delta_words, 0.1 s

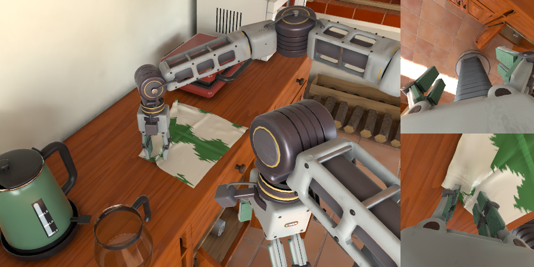R -128 695 757, 0 100 -2, 100 0 -8, 38. L 106 487 301, 0 100 0, -26 0 97, 112. Camera 732, 0 64 77, 100 0 0

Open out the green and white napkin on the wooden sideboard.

R left 1 up 1 open 6 L right 0 tipaway 0
